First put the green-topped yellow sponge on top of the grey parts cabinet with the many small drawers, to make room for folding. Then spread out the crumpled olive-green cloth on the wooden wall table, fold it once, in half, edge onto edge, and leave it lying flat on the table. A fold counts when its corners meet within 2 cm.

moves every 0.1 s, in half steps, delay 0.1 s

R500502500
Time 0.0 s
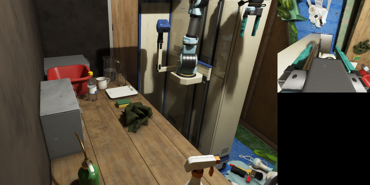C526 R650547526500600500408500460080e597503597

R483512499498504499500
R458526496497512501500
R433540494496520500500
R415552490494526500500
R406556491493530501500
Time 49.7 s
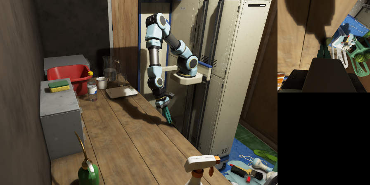C526 R549667494536590476573489568003e527535560

hold
hold
hold
R486502498503500497500
R471504497507498494500e482516501
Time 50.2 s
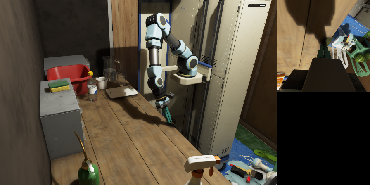C526 R548667494536590476573488568003e527535560

R465504496508498490500e479520498
R463502495510500491500e483520493
R466502494509500493500e489518491
R464502493509500493500
R466504492511502494500
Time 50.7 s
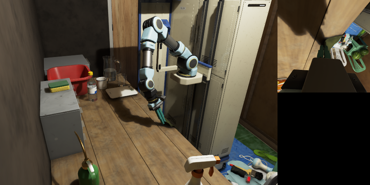C526 R539668493543589484571477567003e523540558

R469504491514504497500
R465504490519508501500
R457504489522512505500
R454504485526512506500
R456504486526512505500
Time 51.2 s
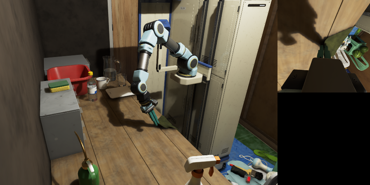C526 R528668490543590496575466557003e524544551

R466504488520510504500
R475504492514508504500
R486504496508504501500
hold
hold
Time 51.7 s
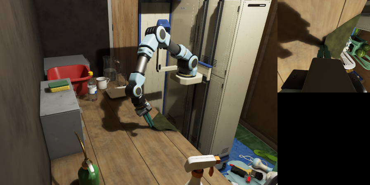C526 R521669488542591507579460546003e526550542

hold
hold
hold
hold
hold
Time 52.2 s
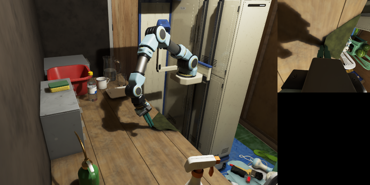C526 R521669488541591507579460546003e526550542

hold
hold
hold
hold
hold
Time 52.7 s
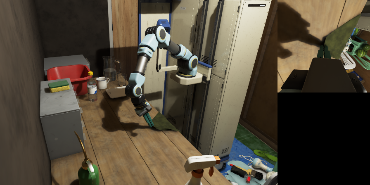C526 R521669488541591507579460546003e526550542

hold
hold
hold
hold
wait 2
R509500515492496499500
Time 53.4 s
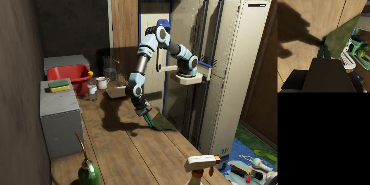C526 R521669488541591507579460546003e526550542

R520500530484492498500
R525498539482492497500
R527500539480490496500
R528498542477488497500e478476562
R526498541477490497500e477480564
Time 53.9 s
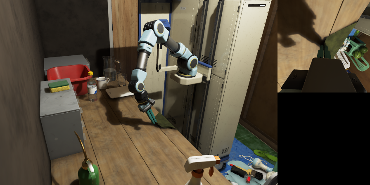C526 R527669497543590496575467558003e524544551

R514498534482492497500
R498500525486492496500
R479500513
R466502503496498498500
R461502499
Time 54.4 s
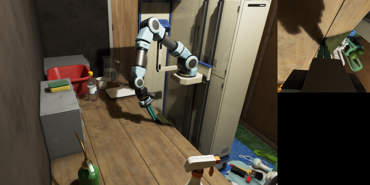C526 R527668503546588487570474566003e519541564

R461504501
R460502498
R460502498
R461502499
R466502499
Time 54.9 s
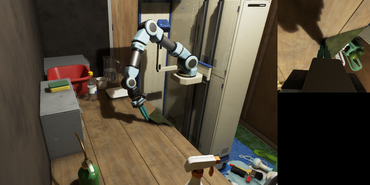C526 R516668503546588487570474567003e515545565

R481502499
R494502500
hold
hold
hold
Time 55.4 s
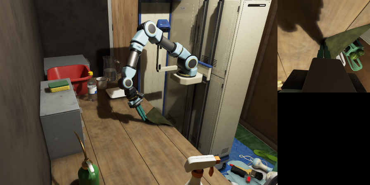C526 R512668503546588487570474567003e514547565

hold
hold
hold
hold
hold
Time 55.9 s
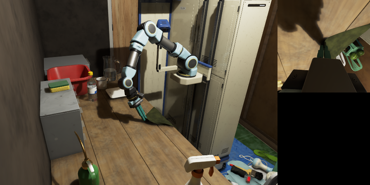C526 R512668503546588487570474567003e514546565

hold
hold
hold
hold
hold
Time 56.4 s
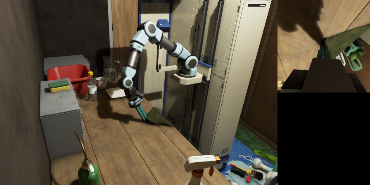C526 R512668503546588487570474567003e514546565

hold
hold
R480502490502506505500
R459504479502512510500
R448504469502514512500e500510485
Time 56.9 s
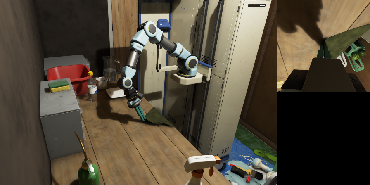C526 R510668501543589486572475564003e514546564

R447504467502514512500e498512484
R449504461500514511500
R452502460499516513500
R452502458497516512500
R454502459498514510500
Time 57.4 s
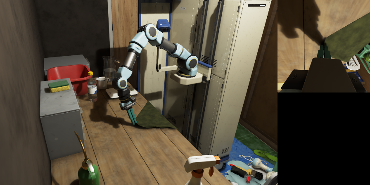C526 R496669491532593482583482553003e515550559

R461504464498512510500
R470504472497510507500
R485502485
R495502496499502502500
hold
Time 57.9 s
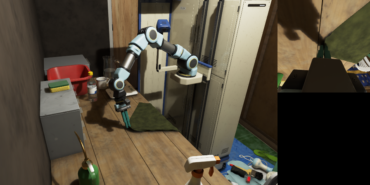C526 R488669484525594478588488546003e515553554

hold
hold
hold
hold
hold
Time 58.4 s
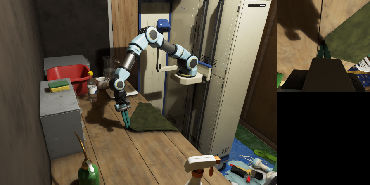C526 R488669484524594478588488546003e515552554

hold
hold
hold
hold
hold
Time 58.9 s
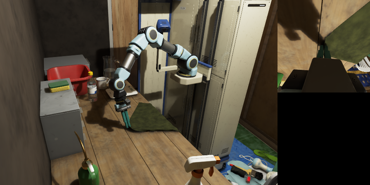C526 R488669484524594478588488546003e515552554

hold
hold
hold
hold
hold
hold
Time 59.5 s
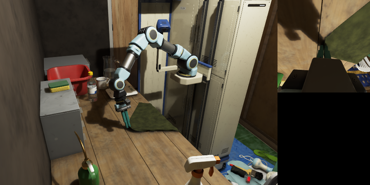C526 R488669484524594478588488546003e515552554

R526502505503496499500
R556502511503494499500
R578502515502492501500e523464507
R590502518502492501500
R596502519503490499500
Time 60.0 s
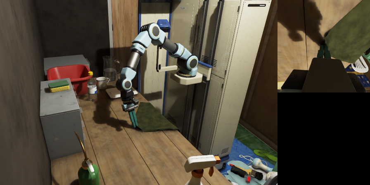C526 R501669487526595480585487550003e518548554

R594502520503490499500
R587502519503490499500
R579502518503492499500
R574502516503492499500
R573502518503492499500
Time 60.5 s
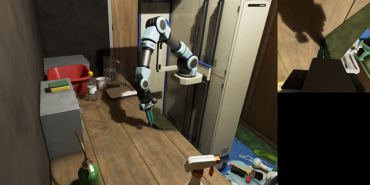C526 R524669492527595485581486557003e527539553

R571502517503492499500e518484499
R569502516503492499500e518486499
R569502516503492499500e524484495
R566502519503492499500e525484493
R542500529501494498500e513484505
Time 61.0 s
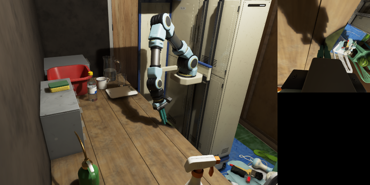C526 R544669496529595489576484563003e533534552

R516502539501496498500
R496502542
R487502536
R491502522
hold
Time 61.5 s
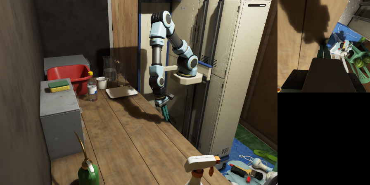C526 R546669505530595490575483564003e534531556

hold
hold
hold
hold
R497502501
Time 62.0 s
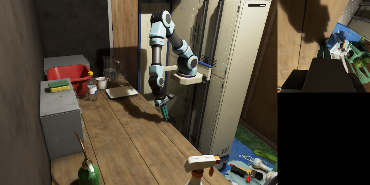C526 R546669505530595490575483564003e534531556

hold
hold
hold
hold
hold
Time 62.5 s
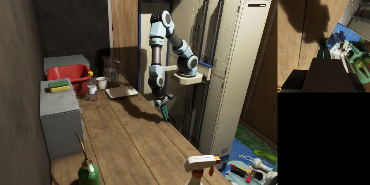C526 R546669506530595490575483564003e534531556

hold
hold
hold
hold
hold
